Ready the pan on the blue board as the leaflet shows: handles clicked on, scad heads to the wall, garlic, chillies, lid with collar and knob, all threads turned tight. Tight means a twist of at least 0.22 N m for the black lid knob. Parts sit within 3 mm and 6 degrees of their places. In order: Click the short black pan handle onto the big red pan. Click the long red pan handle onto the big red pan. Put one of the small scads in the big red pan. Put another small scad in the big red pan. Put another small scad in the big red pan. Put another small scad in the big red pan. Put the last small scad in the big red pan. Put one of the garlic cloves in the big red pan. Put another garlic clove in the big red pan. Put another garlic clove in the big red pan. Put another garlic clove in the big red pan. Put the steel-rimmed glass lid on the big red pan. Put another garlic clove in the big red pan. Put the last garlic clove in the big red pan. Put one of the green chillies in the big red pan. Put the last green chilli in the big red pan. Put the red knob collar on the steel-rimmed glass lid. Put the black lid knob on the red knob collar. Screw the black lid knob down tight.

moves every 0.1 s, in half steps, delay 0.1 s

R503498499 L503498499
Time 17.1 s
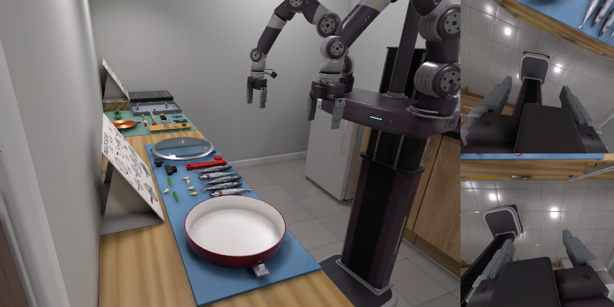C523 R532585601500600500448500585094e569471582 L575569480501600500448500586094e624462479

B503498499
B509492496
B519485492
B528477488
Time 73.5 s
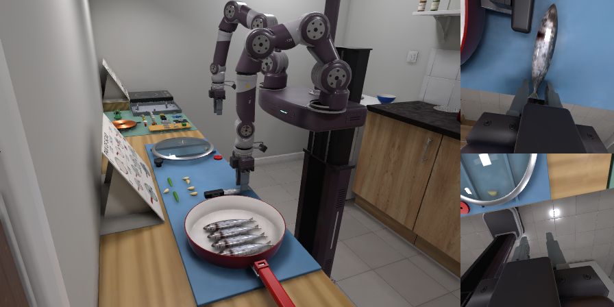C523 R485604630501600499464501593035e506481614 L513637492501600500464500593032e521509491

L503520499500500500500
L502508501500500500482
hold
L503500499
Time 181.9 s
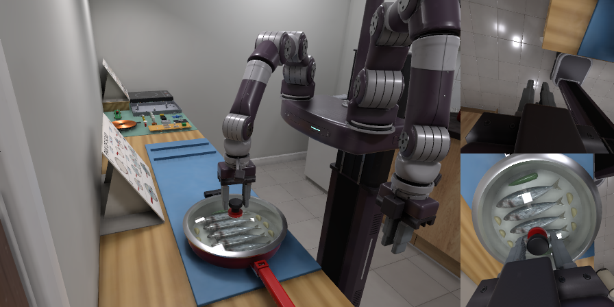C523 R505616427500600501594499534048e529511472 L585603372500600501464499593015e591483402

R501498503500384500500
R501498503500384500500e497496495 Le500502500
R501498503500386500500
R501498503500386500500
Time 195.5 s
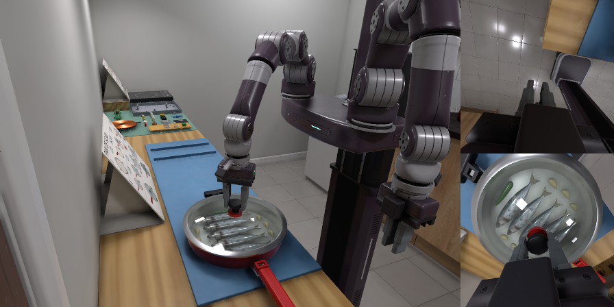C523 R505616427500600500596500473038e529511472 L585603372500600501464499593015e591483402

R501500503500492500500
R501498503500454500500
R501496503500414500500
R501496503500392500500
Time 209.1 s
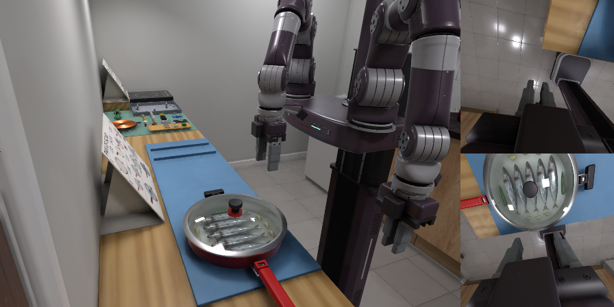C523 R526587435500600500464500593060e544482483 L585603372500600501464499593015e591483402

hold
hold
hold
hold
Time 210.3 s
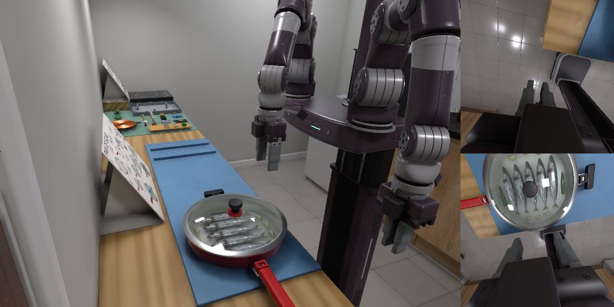C523 R526587435500600500465500594060e544482483 L585603372500600501464499593015e591483402

done
